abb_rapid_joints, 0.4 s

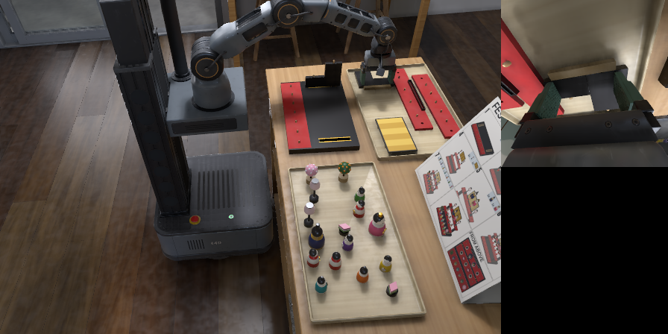R joints 1 53 62 0 65 93, 654 -11 31, 1 0 -100, -100 7 -1, 88. Torso joints 349. Base. Camera 170 -1308 962, 0 70 -72, 100 -6 -6
MoveAbsJ [1.1,52.7,61.6,0.0,65.2,93.0], vmax, fine, tool0;
g_MoveTo 88.1;
Set_torso [348.6];
Set_base [0.0,0.0,0.0];

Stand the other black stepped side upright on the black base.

MoveAbsJ [-2.0,46.5,69.1,0.3,63.2,94.7], vmax, fine, tool0;
g_MoveTo 69.0;
Set_base [0.1,0.0,0.0];
